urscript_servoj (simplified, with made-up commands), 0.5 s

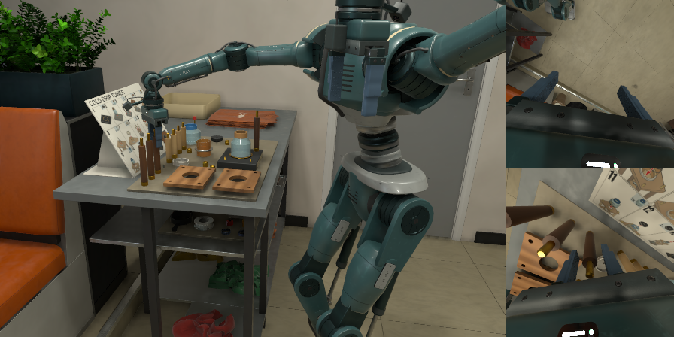R joints 85 42 -103 50 -82 75 -14, 584 -402 123, 0 0 -100, 37 -93 0, 42. L joints 25 118 -6 115 123 -98 19, 290 420 413, 0 0 -100, 0 100 0, 110. Torso joints 455. Base. Camera 603 1025 534, -23 -91 -34, -97 24 2
right: servoj([1.4859, 0.7271, -1.7975, 0.8692, -1.4333, 1.3166, -0.2526])
right: rq_move(157)
left: servoj([0.4430, 2.0672, -0.0989, 2.0088, 2.1436, -1.7036, 0.3401])
left: rq_move(0)
set_torso([0.455])
set_base([0.000, 0.000, 0.0000])

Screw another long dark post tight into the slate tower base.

right: rq_move(254)
